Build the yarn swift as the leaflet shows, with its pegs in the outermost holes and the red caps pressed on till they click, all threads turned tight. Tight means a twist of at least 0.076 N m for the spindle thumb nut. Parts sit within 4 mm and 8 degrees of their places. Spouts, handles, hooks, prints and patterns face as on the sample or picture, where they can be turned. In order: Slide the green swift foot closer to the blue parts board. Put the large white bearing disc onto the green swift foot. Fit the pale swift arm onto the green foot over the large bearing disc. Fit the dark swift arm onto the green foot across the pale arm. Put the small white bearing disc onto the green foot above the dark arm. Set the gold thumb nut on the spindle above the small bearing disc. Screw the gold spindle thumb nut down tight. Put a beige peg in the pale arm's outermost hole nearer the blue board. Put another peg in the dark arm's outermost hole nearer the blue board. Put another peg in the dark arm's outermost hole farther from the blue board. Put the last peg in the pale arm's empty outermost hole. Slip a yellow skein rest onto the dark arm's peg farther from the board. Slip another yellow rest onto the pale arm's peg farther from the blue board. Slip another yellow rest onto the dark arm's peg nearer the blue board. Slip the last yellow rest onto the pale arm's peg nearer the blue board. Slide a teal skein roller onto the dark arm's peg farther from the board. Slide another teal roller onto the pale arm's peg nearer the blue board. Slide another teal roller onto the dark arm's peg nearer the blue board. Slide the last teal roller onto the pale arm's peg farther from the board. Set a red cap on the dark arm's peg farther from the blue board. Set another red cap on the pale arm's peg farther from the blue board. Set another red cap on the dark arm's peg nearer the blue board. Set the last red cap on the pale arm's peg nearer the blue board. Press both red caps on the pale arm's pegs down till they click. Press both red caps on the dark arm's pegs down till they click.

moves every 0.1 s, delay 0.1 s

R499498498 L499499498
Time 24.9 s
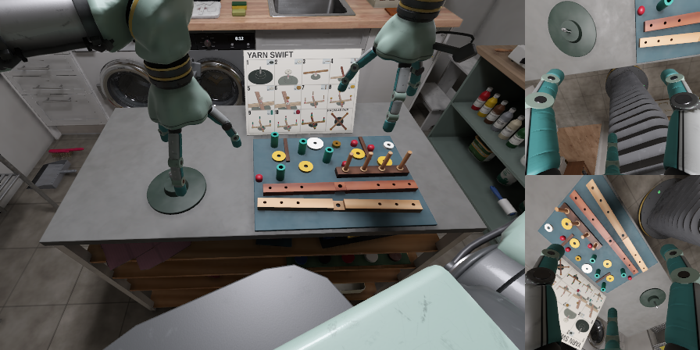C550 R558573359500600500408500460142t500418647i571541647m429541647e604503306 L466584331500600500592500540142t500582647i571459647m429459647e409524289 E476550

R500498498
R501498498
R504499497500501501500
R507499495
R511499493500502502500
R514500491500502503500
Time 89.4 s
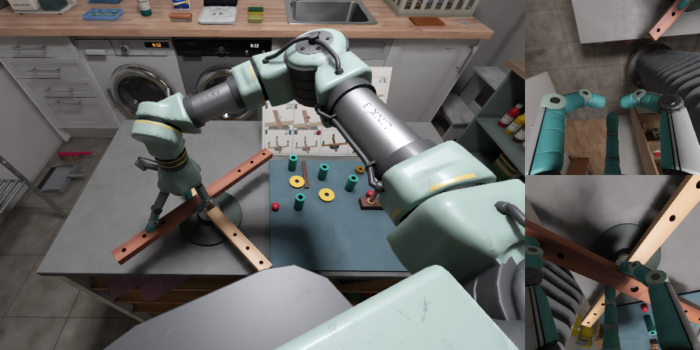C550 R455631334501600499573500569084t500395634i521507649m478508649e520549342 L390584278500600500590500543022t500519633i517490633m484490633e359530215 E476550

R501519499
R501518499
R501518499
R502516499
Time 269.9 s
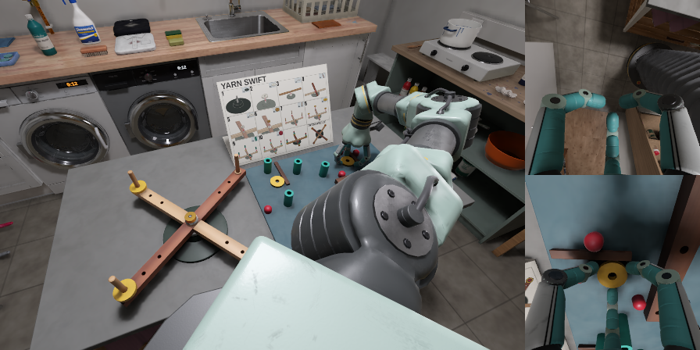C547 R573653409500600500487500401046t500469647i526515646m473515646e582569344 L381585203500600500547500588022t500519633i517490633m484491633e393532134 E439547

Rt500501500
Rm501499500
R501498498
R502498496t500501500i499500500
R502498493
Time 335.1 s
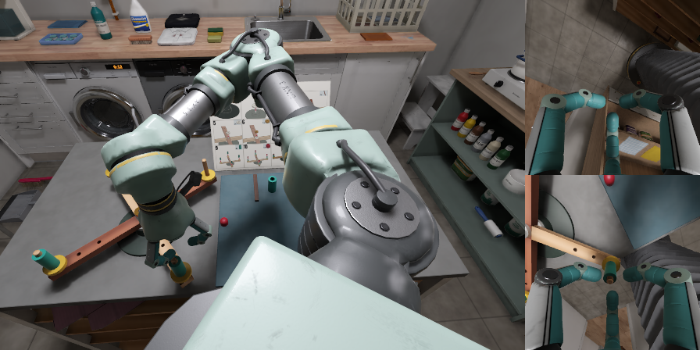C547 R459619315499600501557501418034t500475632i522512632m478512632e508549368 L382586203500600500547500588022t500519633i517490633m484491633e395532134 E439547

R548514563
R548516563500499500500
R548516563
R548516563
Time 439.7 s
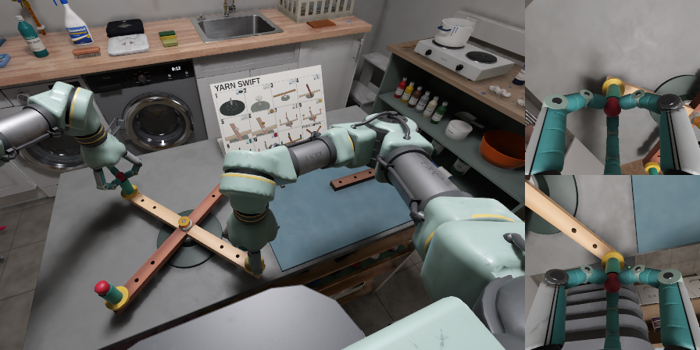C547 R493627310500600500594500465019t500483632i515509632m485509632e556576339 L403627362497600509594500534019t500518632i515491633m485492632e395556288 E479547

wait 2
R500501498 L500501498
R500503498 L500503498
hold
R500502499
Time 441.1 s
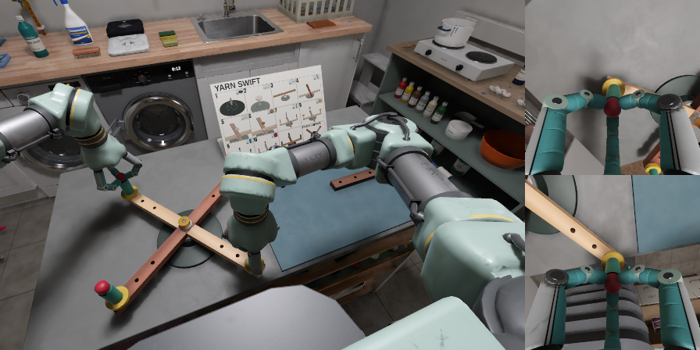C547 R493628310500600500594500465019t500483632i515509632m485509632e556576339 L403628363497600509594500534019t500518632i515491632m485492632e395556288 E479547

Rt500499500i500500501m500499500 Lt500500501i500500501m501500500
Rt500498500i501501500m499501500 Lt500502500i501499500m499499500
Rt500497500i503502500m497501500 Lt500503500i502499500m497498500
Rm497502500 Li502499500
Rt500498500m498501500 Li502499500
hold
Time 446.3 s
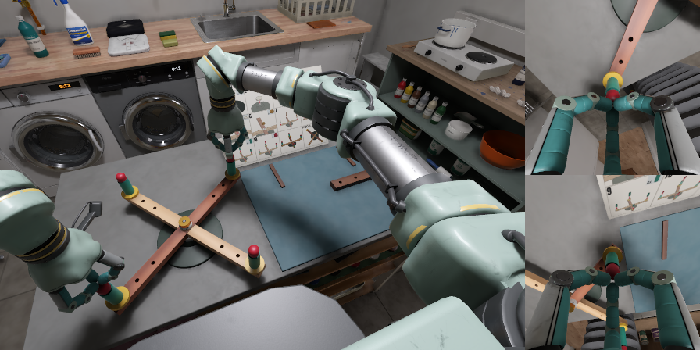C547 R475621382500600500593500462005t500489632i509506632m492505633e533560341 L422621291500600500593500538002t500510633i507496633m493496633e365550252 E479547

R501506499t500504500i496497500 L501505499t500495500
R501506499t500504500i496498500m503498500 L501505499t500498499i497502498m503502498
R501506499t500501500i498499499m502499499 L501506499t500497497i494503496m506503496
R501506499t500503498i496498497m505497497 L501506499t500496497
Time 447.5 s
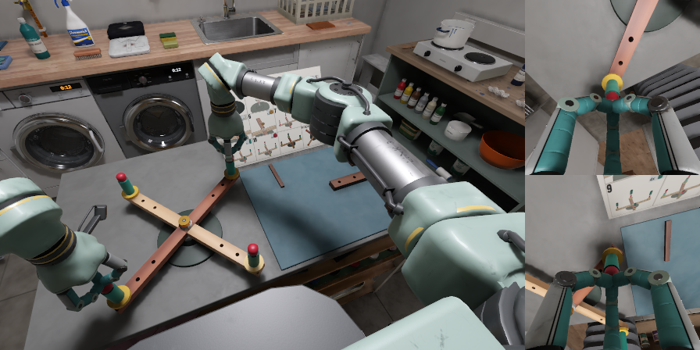C547 R474624383499600501593501462000t500493631i506503631m495503631e532562343 L421625293500600501593500537000t500506631i505497632m494497632e364552255 E479547

Ri475487475
Rt500518486m525486475
R502512499
R502514499 L500512499
R502516499 L500514499
L500515499
hold
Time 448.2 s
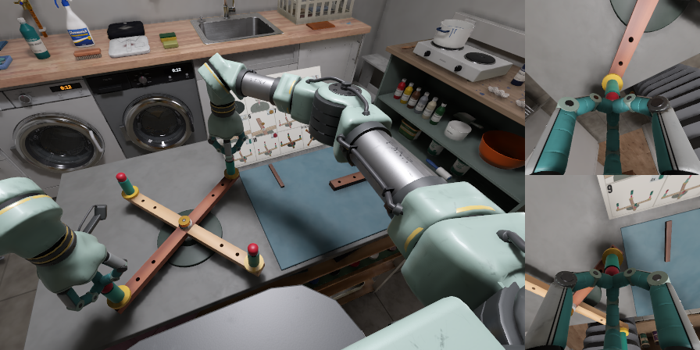C547 R474624384499600501593501463000t500494630i506503631m495503631e531563343 L421625293500600501593500537000t500506631i505497631m494497631e364552255 E479547

hold
L499514500
hold
hold
R502506500t500515488i478488479m522487479 L499504499t500483486i478513477m523513477
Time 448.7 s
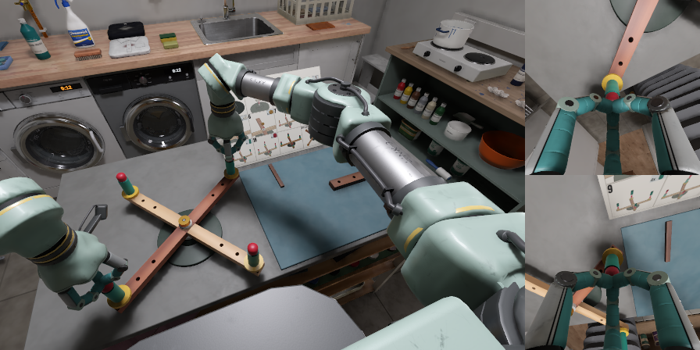C547 R474624384499600501593501463000t500494630i506503631m495503631e531563343 L421625293500600501593500537000t500506631i505497631m494497631e364552255 E479547

R502497500t500504495i490495490m509495490 L499495499t500496494i491506490m510505490
R502495500t500489502i507505500m492504500 L499493499t500510501i508496499m493495499
Rt500484504i513508502m486508502 L500494499t500516503i514492502m487491502
R502495497t500486504 L502496497t500513503i513492503
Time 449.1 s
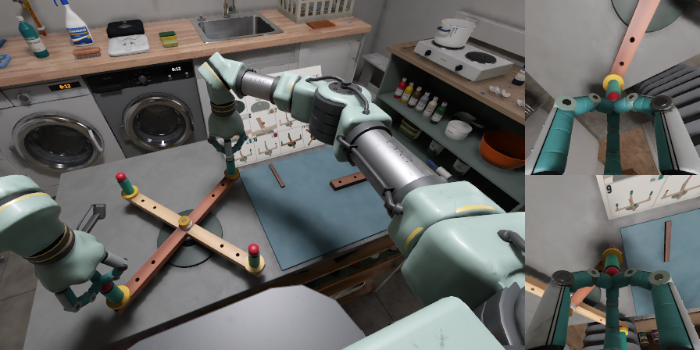C547 R475624383500600500593500462004t500489630i508504630m492504630e532562341 L422624292500600500593500537003t500511630i508496629m492496630e365551253 E479547

R503497495t500493501i510506503 L503499496t500510502
R503502496i504503501 L502503497t500503500
R502507498i501501500 L502507498t500500499m498499500
R501512500 L501511500
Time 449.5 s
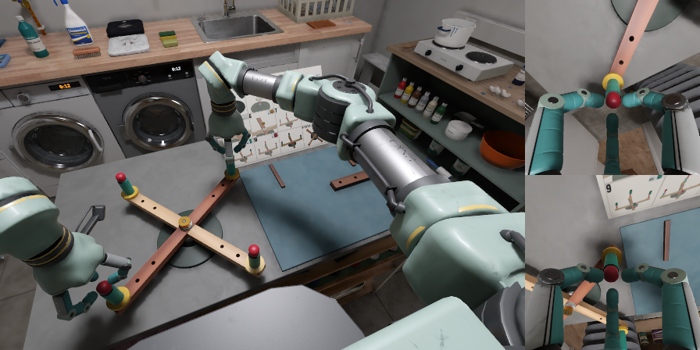C547 R475624382500600500593500463028t500478633i519511633m481511633e533561341 L422624291500600500593500537028t500523633i519489633m482489633e365551253 E479547

R500514500 L501514500
L500511500
R501506498
hold
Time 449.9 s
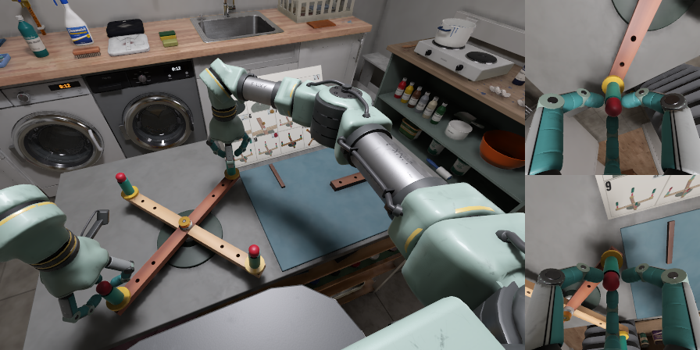C547 R475628382500600500593500462028t500478633i519511633m481511633e533563341 L422628291500600500593500537028t500522632i519489633m481489633e365554253 E479547

hold
hold
hold
Rt500505500i496498500m504498500 Lt500496500i496502500m504502500
R501499499t500506500i496497500 Lt500495500m504503500
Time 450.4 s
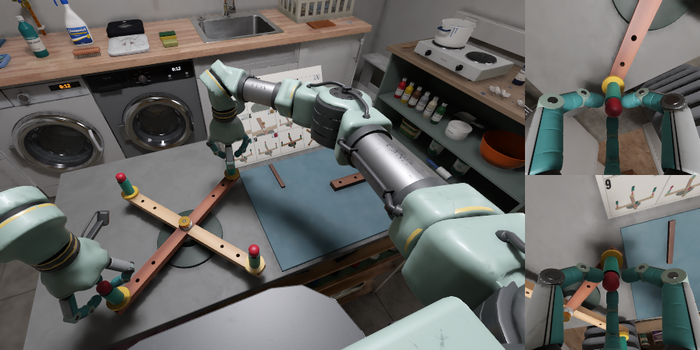C547 R475628382500600500593500462028t500478633i519511633m481511633e533564341 L422628291500600500593500537028t500522632i519489633m481489633e365554253 E479547

Ri496497500m505497500 Lt500495500i496503500m504503500
Rt500499500i496497500m502499500 Lt500501500i495503500m500501500
Rt500500499i498499499m502499499 Lt500501500i499500500m501501499
Rt500503497i496498496m505497496 Lt500498499i497501498m504502498
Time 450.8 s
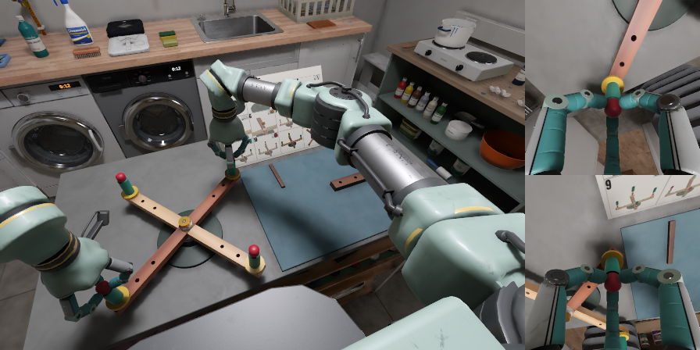C547 R475628382500600500593500462020t500482633i516509633m484509633e533564341 L422628291500600500593500538020t500518633i515492633m484490633e365554253 E479547

Rt500505496i494497495m507496495 Lt500495497i496502496m507503496
Rt500504498i496498497m505497497
Rt500503499 Lt500497498m505503497
R501497499 L502497499
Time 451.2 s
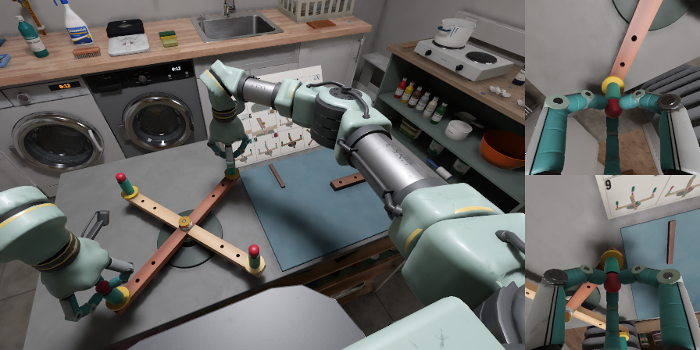C547 R475628382500600500593500462019t500482632i515508632m485508632e533564341 L422628291500600500593500537019t500518632i514492632m485491632e365554253 E479547

R501496499 L502496499
hold
hold
hold
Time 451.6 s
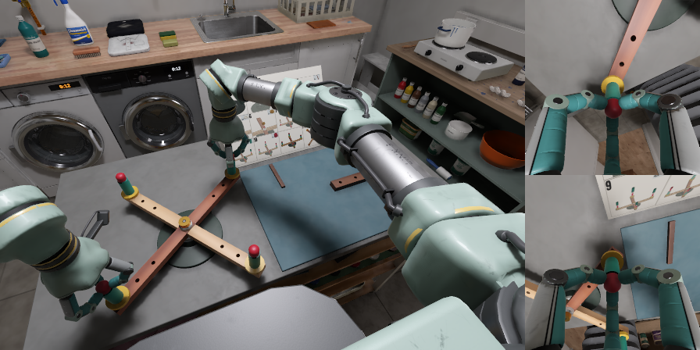C547 R475627382500600500593500462019t500482632i515508632m485508632e533564341 L422628291500600500593500538019t500518632i514492632m485491632e365554253 E479547

hold
R501500498 L501501499
R501502498 L501502499
R501503498 L501503499
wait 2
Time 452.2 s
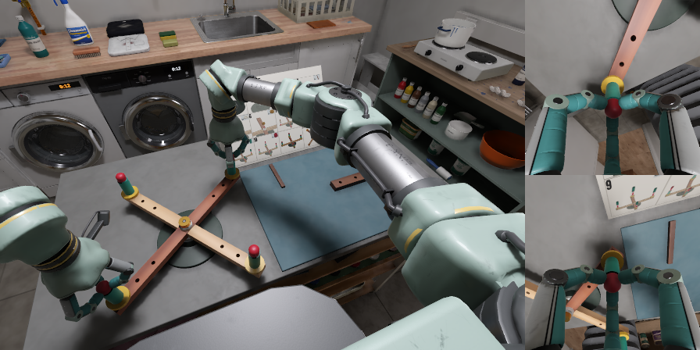C547 R475628382500600500593500462019t500482632i515508632m485508632e533564341 L422628291500600500593500538019t500518632i514492632m485491632e365554253 E479547

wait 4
R502500499 Lm504504497
hold
hold
Rt500501499i498499499m502498498 Lt500499499i498501499m502502499
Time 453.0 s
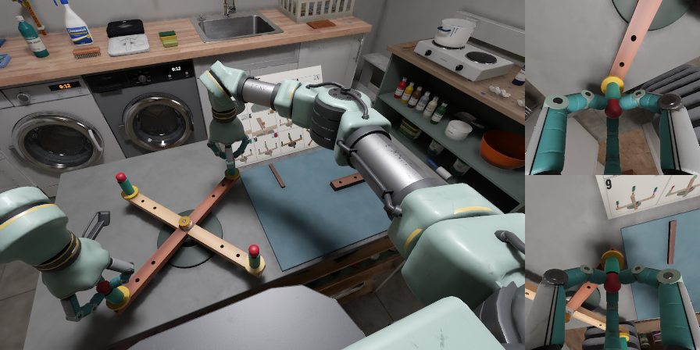C547 R475628382500600500593500463019t500482632i515508632m485508632e533564341 L422628291500600500593500537019t500518632i514492632m485491632e365554253 E479547

Rt500500501i499500500m501500500 Lt500499500i500500501m500499500
Rt500498500i501501500m499501500 Lt500501500i501499500m499499500
Rt500497500i503502500m498502500 Lt500503500i502498500m498498500
Rt500496500i504502500m496502500 Lt500504500i503498500m497498500
Rt500493500i507504500m493504500 Lt500508500i508496500m493496500
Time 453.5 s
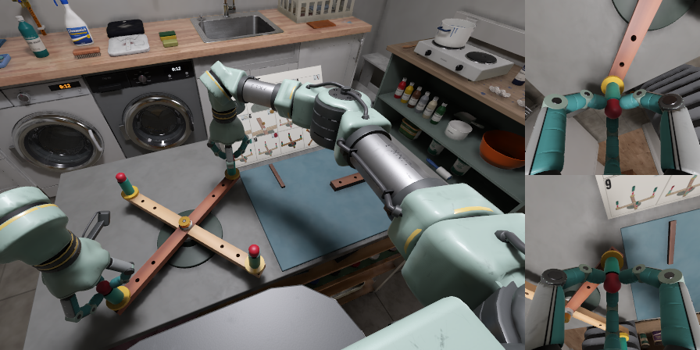C547 R475629382500600500593500463022t500480632i517509632m484509632e533564341 L422628291500600500593500537022t500520632i515491632m483490632e365554253 E479547

Rt500488502i510506502m489506502 Lt500511502i512493502m489494502
Lt500509502
Rt500494501i506504501m494504501 Lm494497501
hold
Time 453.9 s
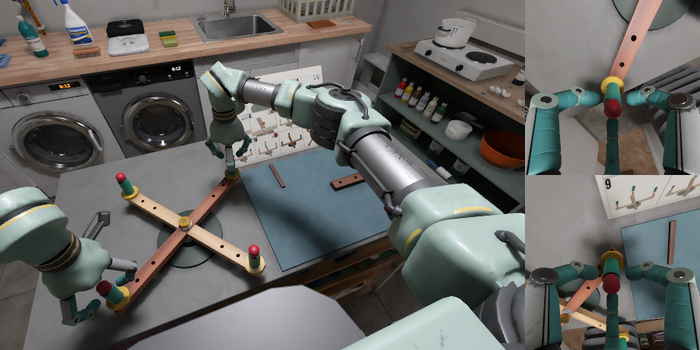C547 R475629382500600500593500462044t500469634i526514633m474515634e533564341 L422629291500600500593500538045t500531633i526485633m474485634e365554253 E479547

Ri501501500 Lt500501500
hold
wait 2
R501495499 L501495499
R501489499 L501490499
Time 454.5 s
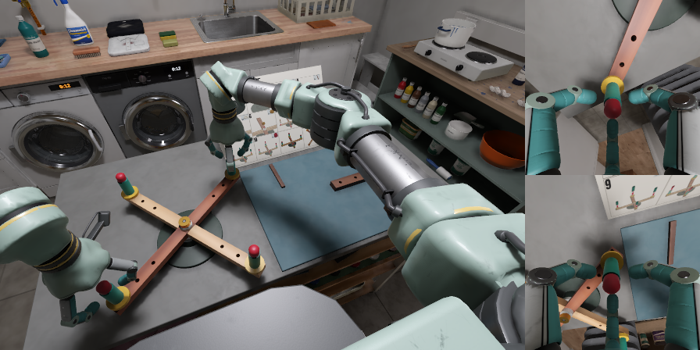C547 R475629382500600500593500462050t500467634i528516633m472517634e533564341 L422629291500600500593500537050t500533634i528484634m471483634e365554253 E479547

R501478499 L501478499
R501464498 L501464499
R502451498e500475501 L501450499
R502441498500500501500 L501441499
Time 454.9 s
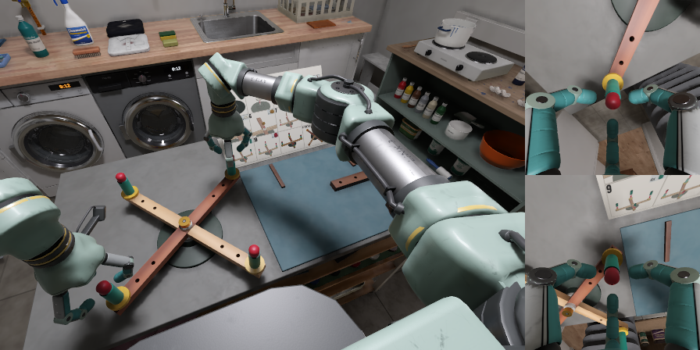C547 R475622382500600500593500463050t500467634i528516633m472517634e533561341 L422622291500600500593500538050t500533634i528484634m471483634e365552253 E479547

R502439498 L501439499
R502441499 L501442499
R502450499 L501451499
R501463498 L501463499
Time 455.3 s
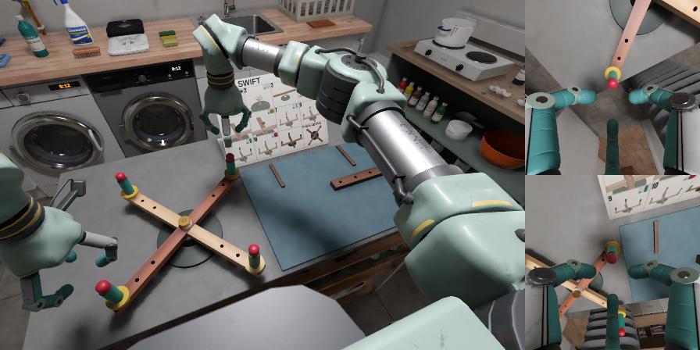C547 R475603382499600500593501462050t500467634i528516633m472517634e534549342 L422603291500600500593500537050t500533634i528484634m471483634e365539250 E479547

R501476498 L501475499
hold
hold
hold
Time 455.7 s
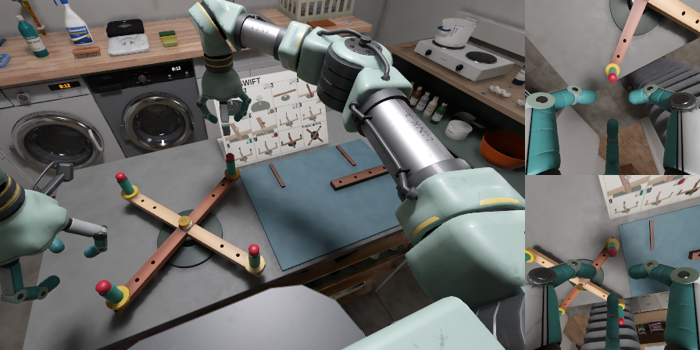C547 R475597382499600500593501463050t500467634i528516633m472517634e533545341 L422597291500600500593500537050t500533634i528484634m471483634e365535250 E479547

hold
hold
hold
hold
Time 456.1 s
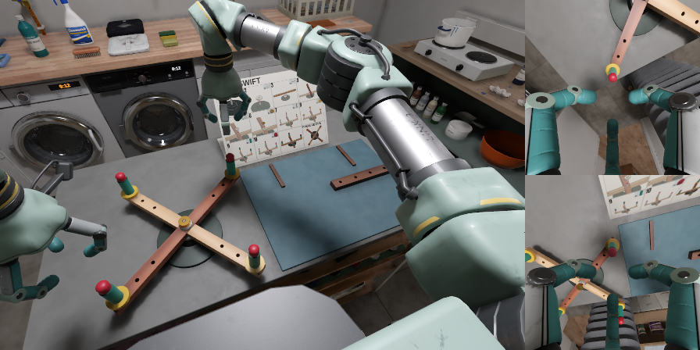C547 R475597382499600500593501463050t500467634i528516633m472517634e533545341 L422597291500600500593500538050t500533634i528484634m471483634e365535250 E479547

hold
hold
hold
hold
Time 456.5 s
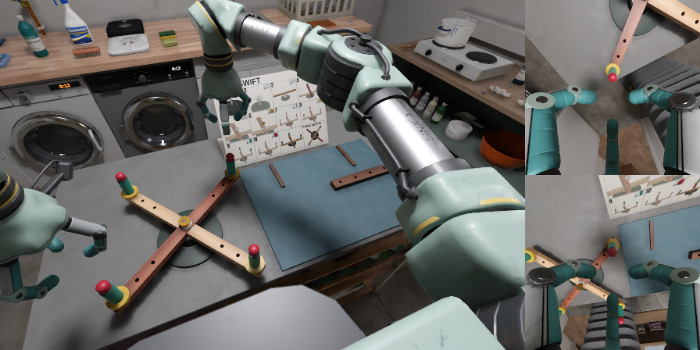C547 R475597382499600500593501463050t500467634i528516633m472517634e533545341 L422597291500600500593500538050t500533634i528484634m471483634e365535250 E479547

done
